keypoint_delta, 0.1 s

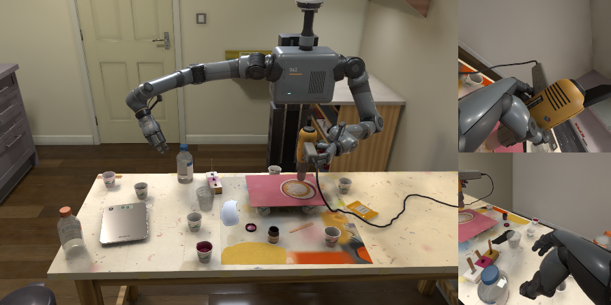R -265 709 1365, 42 90 8, 18 0 -98, 70, tips 17 3 123, 27 90 124, 6 90 125, -13 40 66. L 302 668 1233, -100 -3 0, 0 -11 99, 68, tips 17 -4 124, 28 -100 125, 6 -77 125, -14 -42 57. Base. Camera 1683, 1 48 88, 100 -1 0

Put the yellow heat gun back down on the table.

R500499501501501495500501504t500500500i500500500m500500500r500500500 L529486496498528481504528511t502470498i502510502m499515496r500501500 B500500500
